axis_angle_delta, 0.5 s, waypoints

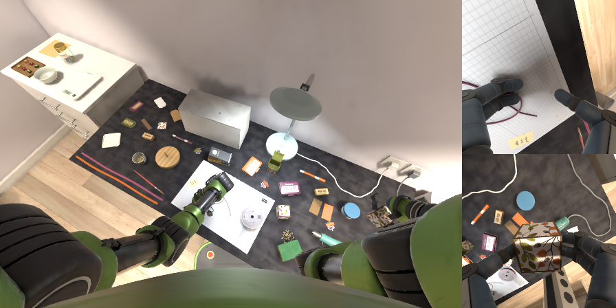R 243 -526 266, 2 -3 -100, -89 -46 0, 50, tips 0 -34 133, 12 34 134, -12 34 134. L 335 158 10, -13 28 -95, -40 86 31, 46, tips 0 31 129, 12 -30 130, -12 -34 128. Base. Head 0 62. Camera 96 -1 1015, 47 0 -88, 0 -100 0

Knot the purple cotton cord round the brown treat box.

right position: 0.0 0.0 0.0; gripper: 3.5; thumb: 0.0 0.3 -0.1; index: 0.0 -0.3 -0.1; middle: 0.0 -0.3 -0.1
left position: -0.3 0.7 -0.1; rotation: -0.91 -0.41 0.02 2.1; gripper: 5.3; thumb: 0.0 0.1 0.0; index: 0.0 -0.2 0.0; middle: 0.0 -0.7 0.2
base: 0.0 0.0 0.0
